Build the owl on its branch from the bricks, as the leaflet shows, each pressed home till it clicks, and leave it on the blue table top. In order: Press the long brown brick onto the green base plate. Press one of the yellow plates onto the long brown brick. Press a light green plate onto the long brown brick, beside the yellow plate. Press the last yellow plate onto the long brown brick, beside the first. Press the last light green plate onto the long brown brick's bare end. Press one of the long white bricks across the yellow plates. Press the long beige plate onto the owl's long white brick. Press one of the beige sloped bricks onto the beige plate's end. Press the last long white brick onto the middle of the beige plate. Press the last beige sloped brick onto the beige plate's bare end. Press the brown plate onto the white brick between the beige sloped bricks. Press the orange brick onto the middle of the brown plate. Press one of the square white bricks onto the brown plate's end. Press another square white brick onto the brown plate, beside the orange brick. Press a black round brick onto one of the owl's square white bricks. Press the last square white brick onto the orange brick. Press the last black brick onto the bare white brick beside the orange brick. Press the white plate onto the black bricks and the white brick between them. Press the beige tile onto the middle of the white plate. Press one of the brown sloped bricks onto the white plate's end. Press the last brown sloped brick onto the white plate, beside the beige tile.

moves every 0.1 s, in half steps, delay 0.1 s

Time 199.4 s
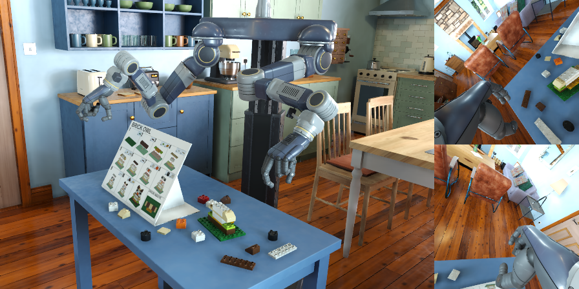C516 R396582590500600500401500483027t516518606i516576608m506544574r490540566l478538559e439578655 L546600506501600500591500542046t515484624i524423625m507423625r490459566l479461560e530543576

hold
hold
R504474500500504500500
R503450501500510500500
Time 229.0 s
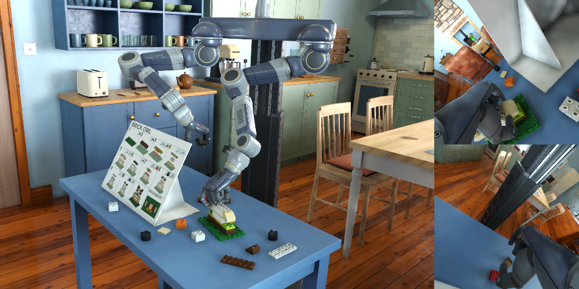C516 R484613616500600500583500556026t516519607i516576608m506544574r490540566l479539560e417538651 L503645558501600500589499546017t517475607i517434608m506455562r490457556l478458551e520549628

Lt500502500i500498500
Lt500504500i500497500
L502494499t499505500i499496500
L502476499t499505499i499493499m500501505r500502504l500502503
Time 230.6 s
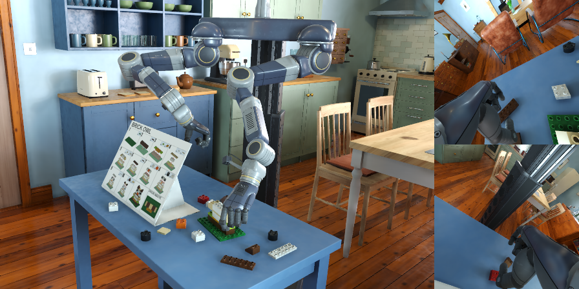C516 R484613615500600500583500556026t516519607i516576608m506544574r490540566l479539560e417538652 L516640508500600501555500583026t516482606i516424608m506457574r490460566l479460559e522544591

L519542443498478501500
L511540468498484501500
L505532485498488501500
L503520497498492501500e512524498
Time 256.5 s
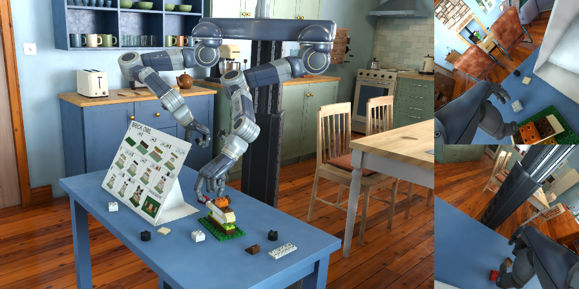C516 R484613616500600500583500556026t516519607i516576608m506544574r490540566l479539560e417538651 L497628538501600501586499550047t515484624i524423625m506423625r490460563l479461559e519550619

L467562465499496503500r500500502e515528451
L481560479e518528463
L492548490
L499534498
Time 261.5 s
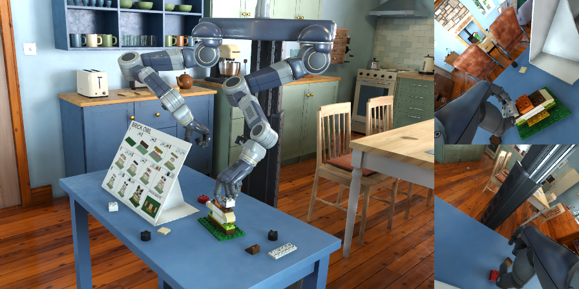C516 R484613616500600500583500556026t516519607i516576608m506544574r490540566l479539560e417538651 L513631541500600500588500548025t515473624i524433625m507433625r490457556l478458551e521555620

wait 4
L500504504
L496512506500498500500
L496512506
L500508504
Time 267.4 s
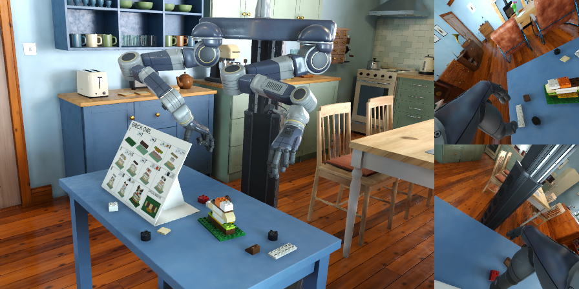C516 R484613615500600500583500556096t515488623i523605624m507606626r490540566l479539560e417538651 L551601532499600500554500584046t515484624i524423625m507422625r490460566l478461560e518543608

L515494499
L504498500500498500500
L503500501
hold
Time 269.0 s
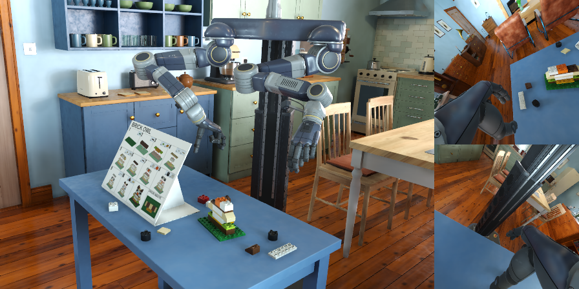C516 R495614625500600501584499555096t515488623i523605624m507606626r490540566l479539560e430538662 L565600540500600501551499586046t515484624i524423625m507422625r490460566l478461560e530542615

hold
hold
hold
hold
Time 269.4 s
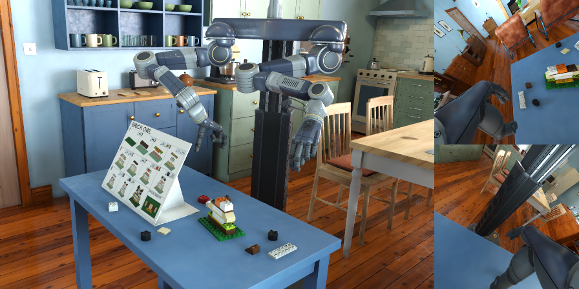C516 R497613626500600500583500555096t515488623i523605624m507606626r490540566l479539560e429538662 L567599542500600500551500586046t515484624i524423625m507422625r490460566l478461560e530542615

hold
hold
hold
hold
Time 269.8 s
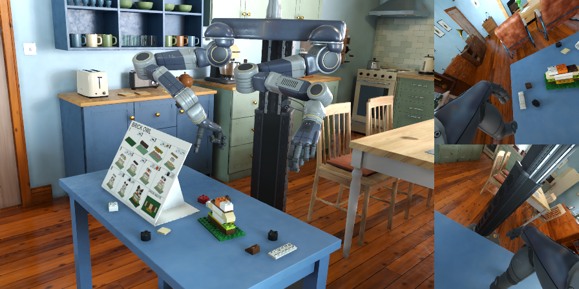C516 R496613625500600500583500555096t515488623i523605624m507606626r490540566l479539560e430538662 L566600541500600500551500586046t515484624i524423625m507422625r490460566l478461560e530542615

hold
R506498500500508500500t500512502i500490501m500493500
R512498497500516500500t500517502i500485501m500488500
R519500495500526500500t500514501i500487501m500489500
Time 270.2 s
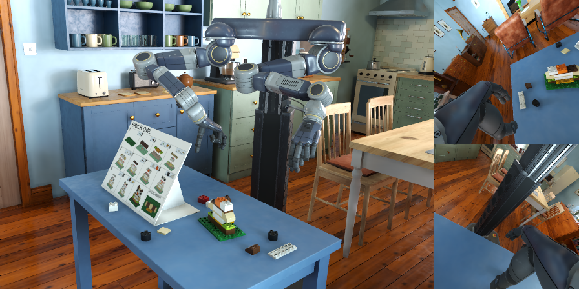C516 R497613625500600500586500551090t515495625i523598626m506602626r490540566l479539560e430538663 L566600541500600500551500586046t515484624i524423625m507422625r490460566l478461560e530542615

R526504494500532500500t500509500i500489500m500489500
R527506492500534500500t500509500i500489500m500488500
R527506492500536500500t500511500i500491500m500488500e503510518
R524508490500538500500i500496500m500489500e503508518
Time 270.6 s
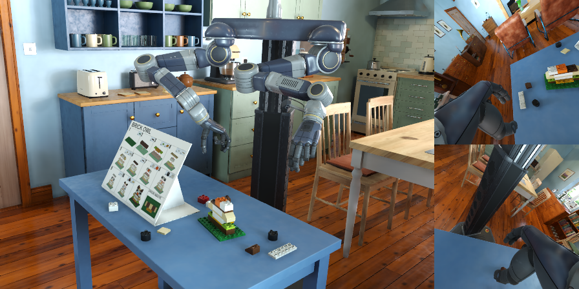C516 R502614624500600501595500530059t515510625i523582626m506586626r490540566l479539560e430541667 L566600541500600500551500586046t515484624i524423625m507422625r490460566l478461560e530542615

R524510490498538501500t500501500i500496500m500495500
R526510490498536501500t500502500m500497500
R525510488500536500500t500507499i500495499m500496499l500500499
R523512487500538500500t500501500i500499500m500499500l500501500
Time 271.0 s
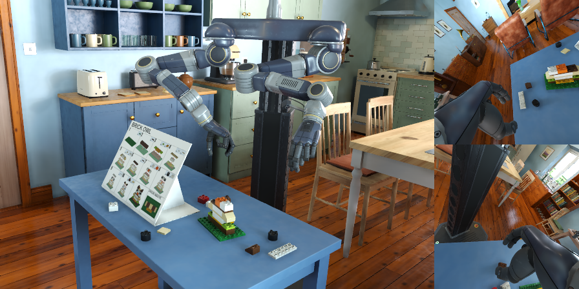C516 R507617621500600500600500502047t515515625i523577626m506578626r490540566l479539560e431543671 L566600541500600500551500586046t515484624i524423625m507422625r490460566l478461560e530542615

R523514487500538500500t500499500
R520514486500536500500
R520512486498536501500i500501500
R518514484498536501500l500499500
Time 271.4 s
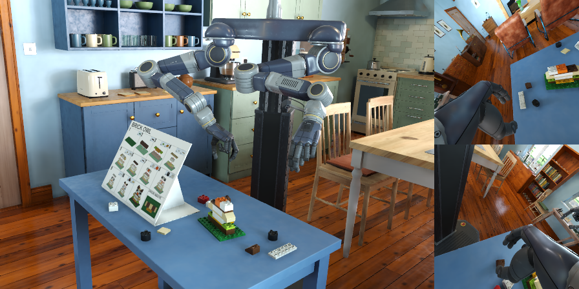C516 R511620618500600501596500473046t515516625i523577626m506577626r490540566l479540560e433547674 L566600541500600500551500586046t515484624i524423625m507422625r490460566l478461560e530542615

R518516484500538500500
R516516485500538500500
R514514481498538501500
R512516480498536501500
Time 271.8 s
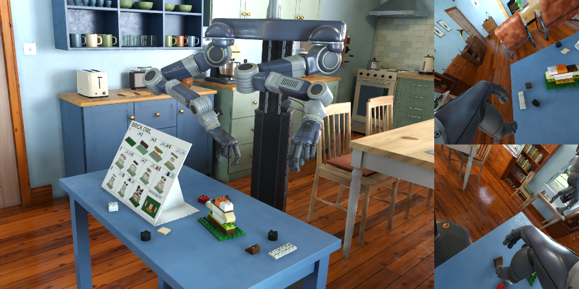C516 R514624614500600501585500447046t515516625i523577626m506577626r490540566l479539560e437556679 L566600541500600500551500586046t515484624i524423625m507422625r490460566l478461560e530542615

R510518481500536500500
R506518483500538500500
R505518481500538500500e539538521
R503518481501536502500e525526503
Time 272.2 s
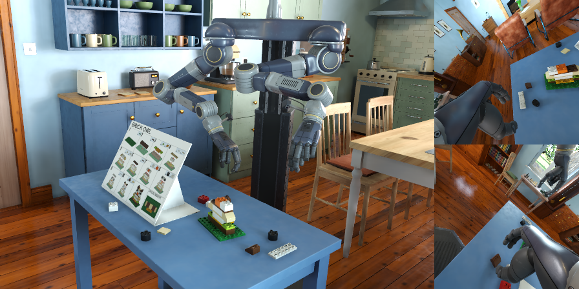C516 R516628609501600500566500425046t515516625i523577626m506577626r490540566l479539560e447568687 L566600541500600500551500586046t515484624i524423625m507422625r490460566l478461560e530542615

R501518480501536502500e522524500
R499518481498538501500e522522500
R497516482498534501500e519520499
R498510490500520500500e512512497
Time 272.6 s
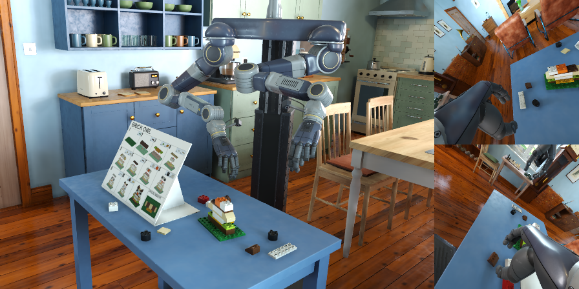C516 R515632605500600500543500410046t515516625i523577626m506577626r490540566l479539560e453574688 L566600541500600500551500586046t515484624i524423625m507422625r490460566l478461560e530542615

R501502497500508500500e504504499
hold
hold
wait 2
R505500502
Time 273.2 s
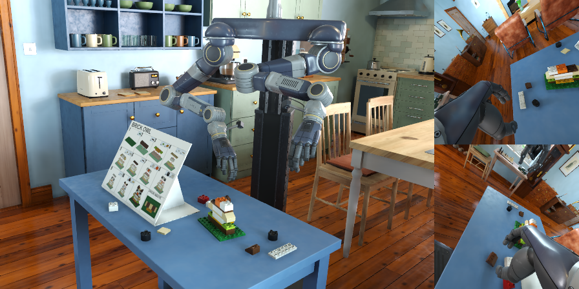C516 R515633604501600500537500407046t515516625i523577626m506577626r490540566l479539560e454575688 L566600541500600500551500586046t515484624i524423625m507422625r490460566l478461560e530542615

hold
hold
hold
R499508492500516500500e507510495
R494514485500532500500e513518490
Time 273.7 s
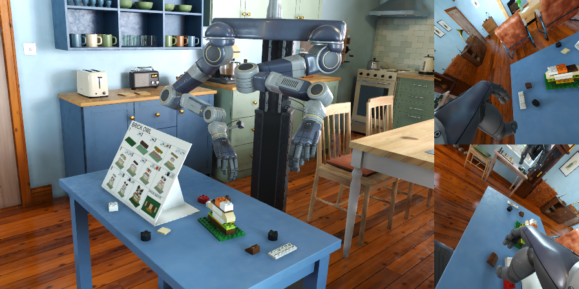C516 R515633604500600500537500407046t515516625i523577626m506577626r490540566l479539560e454575688 L566600541500600500551500586046t515484624i524423625m507422625r490460566l478461560e530542615

R493516481500536500500e510516481
R491516482501536502500e506514476
R489516483499538503500e510516477
R487516484498538501500e517520483
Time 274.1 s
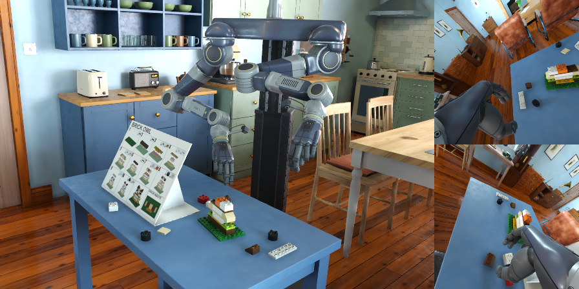C516 R513636600501600501513500401046t515516625i523577626m506577626r490540566l479539560e456579684 L566600541500600500551500586046t515484624i524423625m507422625r490460566l478461560e530542615

R487514484500536500500e516518481
R487514484500536500500e511516472
R485514484500538500500e506514467
R483514485501538502500e512516470
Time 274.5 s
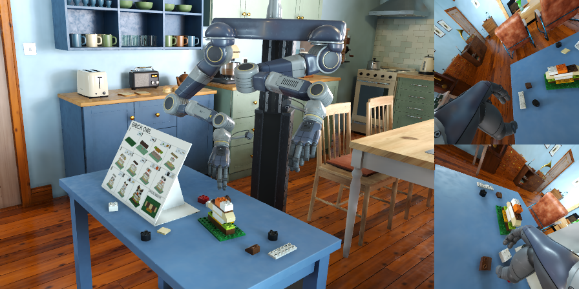C516 R510640596501600500484500401046t515516625i523577626m506577626r490540566l479539560e459582679 L566600541500600500551500586046t515484624i524423625m507422625r490460566l478461560e530542615

R483514485501538502500e523520482
R484512487498536501500e534524493
R482512488498536501500e529520486
R480512488501536502500e528518483
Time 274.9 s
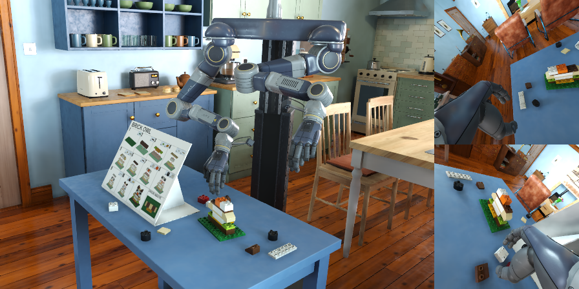C516 R506643593501600500457500410046t515516625i523577626m506577626r490540566l479539560e464586675 L566600541500600500551500586046t515484624i524423625m507422625r490460566l478461560e530542615

R485510489500532500500
R487508490500528500500
R490506496500520500500
R493506498500514500500
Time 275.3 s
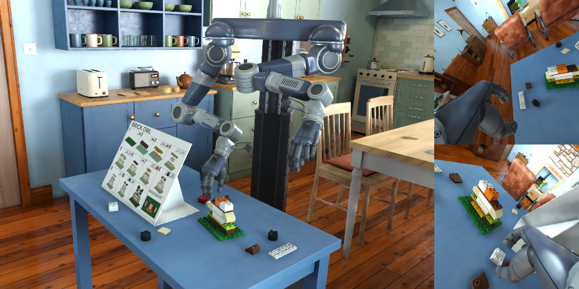C516 R502645590501600500436500423046t515516625i523577626m506577626r490540566l479539560e470590673 L566600541500600500551500586046t515484624i524423625m507422625r490460566l478461560e530542615

R497502499501508502500
R500500500501504502500
R500500500
hold
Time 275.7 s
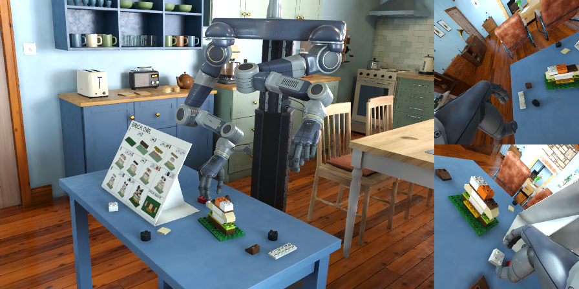C516 R501646589500600500431500428046t515516625i523577626m506577626r490540566l479539560e473592673 L566600541500600500551500586046t515484624i524423625m507422625r490460566l478461560e530542615

hold
hold
hold
R503514501
R501530504498500501500
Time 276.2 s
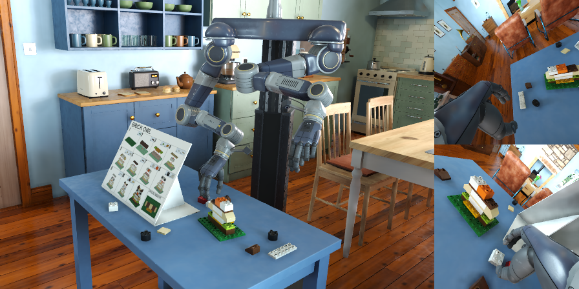C516 R501647589500600500431500428046t515516625i523577626m506577626r490540566l479539560e473592673 L566600541500600500551500586046t515484624i524423625m507422625r490460566l478461560e530542615

R501536504
R501532502
R503524501
R503514501
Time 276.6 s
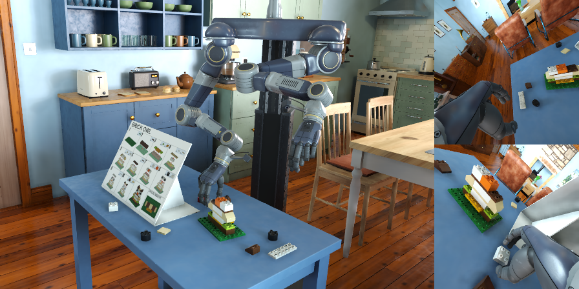C516 R501654589500600500431500428046t515516625i523577626m506577626r490540566l479539560e473592672 L566600541500600500551500586046t515484624i524423625m507422625r490460566l478461560e530542615

R503508501
hold
hold
hold
Rt500509500i500491500m500491500
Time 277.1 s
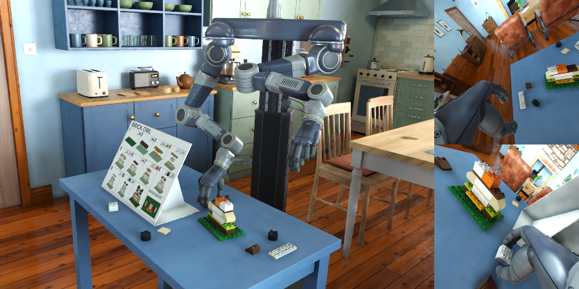C516 R501656589500600500431500428046t515516625i523577626m506577626r490540566l479539560e473592672 L566600541500600500551500586046t515484624i524423625m507422625r490460566l478461560e530542615

Rt500513500i500487500m500487500
Rt500513500i500487500m500487500
Rt500506499i500497499m500497499
Rt502520494i499492497m499493496r500500498l500501498
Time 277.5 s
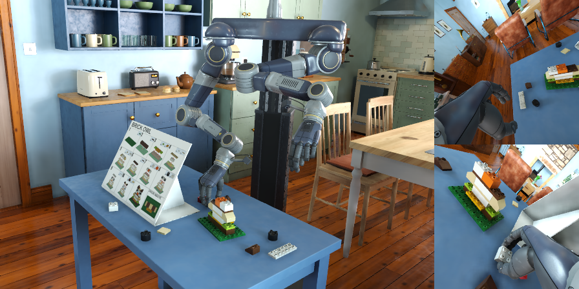C516 R501656589500600500431500428028t515524626i524567626m507567627r490540566l479539560e473592672 L566600541500600500551500586046t515484624i524423625m507422625r490460566l478461560e530542615

Rt504533487i498486495m499486493r500500497l501500497
R501492502t505537484i498481494m499482492l501500497
R503480501t504538483i497478493m499480491r500500497l501501497
R503472501r500500497l501500497
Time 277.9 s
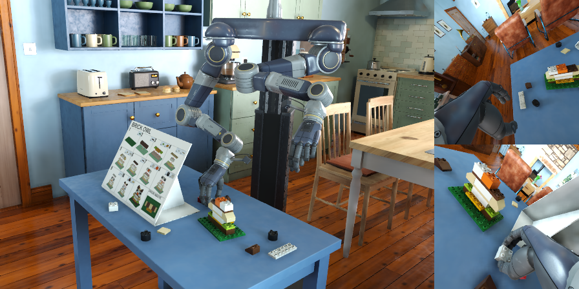C516 R501655589500600500431500428025t515527624i524568626m506568625r491540563l479539557e473592672 L566600541500600500551500586046t515484624i524423625m507422625r490460566l478461560e530542615

R501470502l500500498
R501478502i498478492r499500497l500500498
R501490502
Rr500501497l500501498
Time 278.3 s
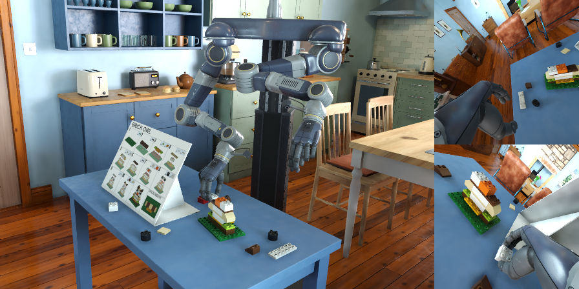C516 R501650589500600500430500428025t515527624i523568626m506568625r490540559l479540554e472591672 L566600541500600500551500586046t515484624i524423625m507422625r490460566l478461560e530542615

R503498501
hold
Rt504536484i497479493m500481492r499501499l500501499
Re483494485
Re467486470
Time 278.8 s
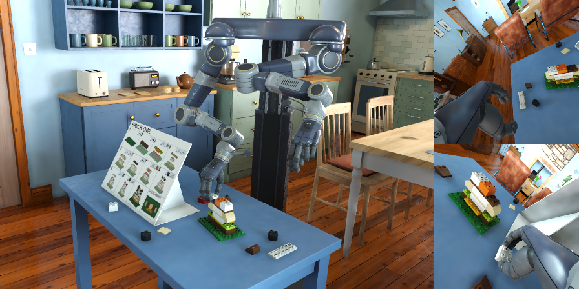C516 R501649589500600500430500428025t515527624i524567626m506568625r490541557l479541552e472591672 L566600541500600500551500586046t515484624i524423625m507422625r490460566l478461560e530542615

Rr500502499e463484465
Re464482463
Re464480458
Re466478458
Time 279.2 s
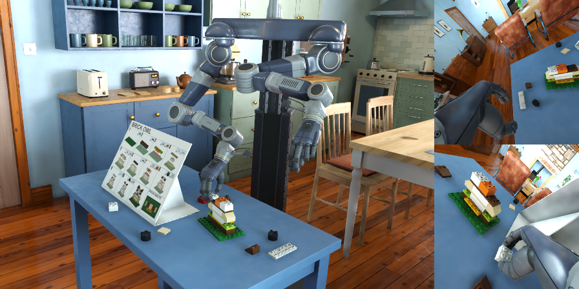C516 R501650590500600500431500428025t514527624i523567626m507568625r490543556l478541551e465588665 L566600541500600500551500586046t515484624i524423625m507422625r490460566l478461560e530542615

hold
hold
hold
R503482497500504500500
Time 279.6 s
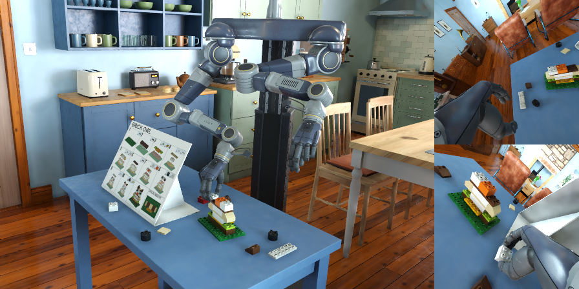C516 R501649589500600500430500428025t514527624i523567626m507568625r490543556l478541551e460585659 L566600541500600500551500586046t515484624i524423625m507422625r490460566l478461560e530542615

R502464488500508500500
R504450473500512500500e523512487
R506444455500514500500e538520476
R507446441500516500500t505537484e553526464
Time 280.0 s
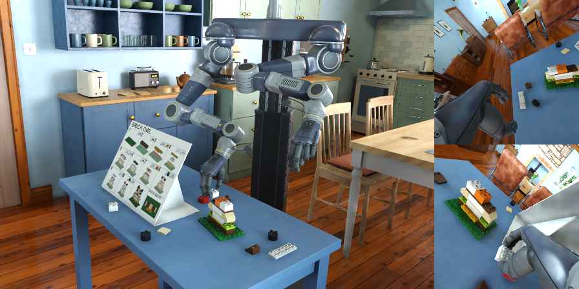C516 R501643586500600500427500432025t514527624i523567626m507568625r490543556l478541551e463587658 L566600541500600500551500586046t515484624i524423625m507422625r490460566l478461560e530542615

R507452435501518502500e550518448
R507458431498518501500e535502426
R507466426498518501500e519486413
R509476430498516501500e514478417
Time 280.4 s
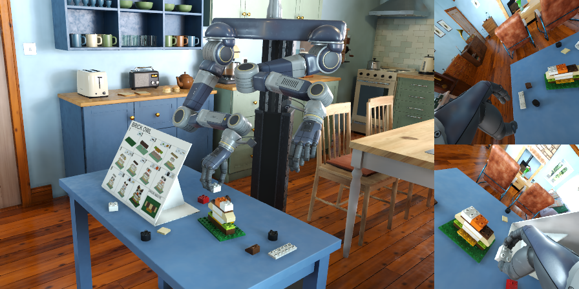C516 R502632572500600500418500442025t515527624i523567626m507568625r490543556l478541551e473590647 L567600541500600500551500586046t515484624i524423625m507422625r490460566l478461560e530542615

R509486441497512499500e514476432
R507500458499508498500
R505508474500506500500
R502510488498504501500
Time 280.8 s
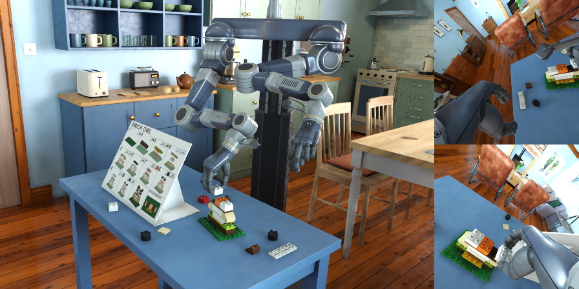C516 R504630559500600501413501450025t515527624i523567626m507568625r490543556l478541551e476586632 L566600541500600500551500586046t515484624i524423625m507422625r490460566l478461560e530542615

R501506497
R501504502t506536484
hold
hold
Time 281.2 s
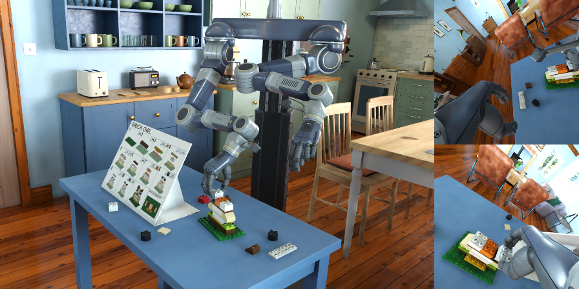C516 R504631557500600500412500452025t515527624i523567626m507567625r490543556l478541551e477585630 L567600541500600500551500586046t515484624i524423625m507422625r490460566l478461560e530542615

hold
hold
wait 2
R501506497497498499500
R502512495497498497500
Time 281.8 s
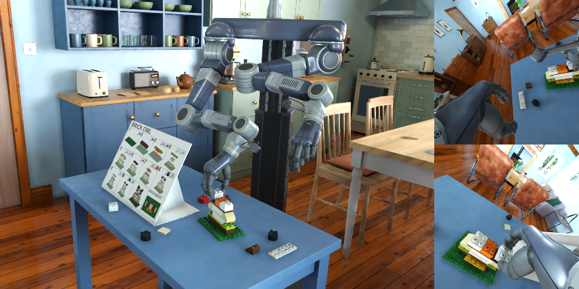C516 R504631557500600500412500452025t516527624i523567626m507567625r490543556l478541551e477585630 L567600541500600500551500586046t515484624i524423625m507422625r490460566l478461560e530542615

R501510497497498499500
R502506499
R502506499
R503506501
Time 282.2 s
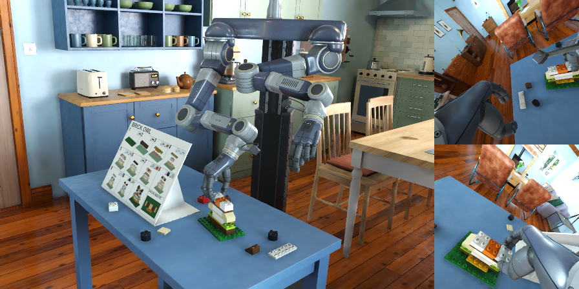C516 R504634556501600498413500451025t516527624i523567626m507567625r490543556l478541551e477586631 L566600541500600500551500586046t515484624i524423625m507422625r490460566l478461560e530542615

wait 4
Rt504537484m498481492
hold
hold
R501504502
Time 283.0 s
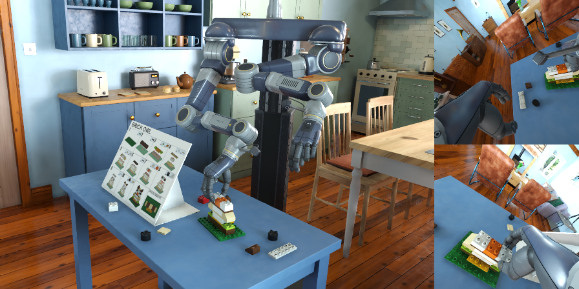C516 R504634556501600498413500451025t515527624i523567626m506567625r490543556l478541551e477586631 L567600541500600500551500586046t515484624i524423625m507422625r490460566l478461560e530542615

R501510502
R501514502
R501518502
R501518502
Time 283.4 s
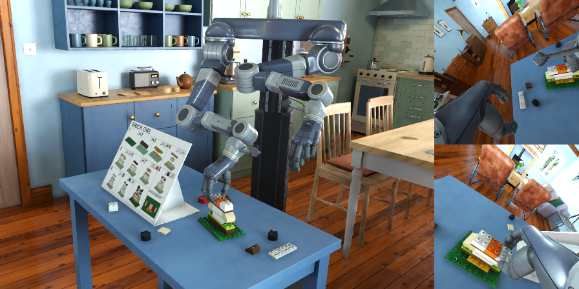C516 R504635556501600498413500451025t515527624i523567626m506567625r490543556l478541551e478586631 L567600541500600500551500586046t515484624i524423625m507422625r490460566l478461560e530542615

R501520502
Rt505538483
R501518502
R501510502
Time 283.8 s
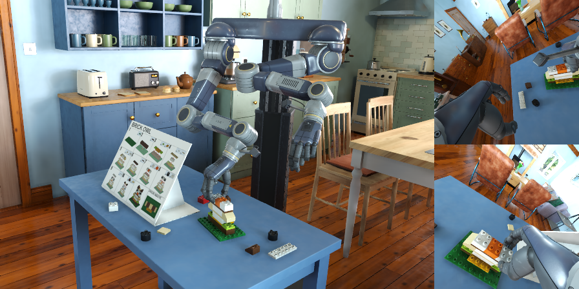C516 R504636556501600497413499451025t515527624i523567625m506567625r490543556l478541551e478586631 L567599541500600500551500586046t515484624i524423625m507422625r490460566l478461560e530542615

R501502504
R501500504
hold
hold
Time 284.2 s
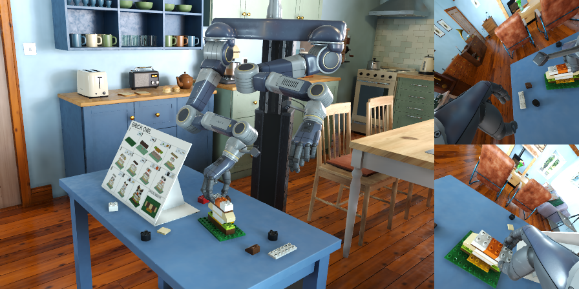C516 R504635556501600498413500451025t515527624i523567625m506567625r490543556l478541551e478586631 L566600541500600500551500586046t515484624i524423625m507422625r490460566l478461560e530542615

Rt503530489i499484495m500485494 L501478502
R501500502t501511498i500494499m500495499 L499454498500498500500
Rt500499500i500501500m500501500 L499432498
Rt500498500i499502500m499502500 L497420497500496500500e492456497
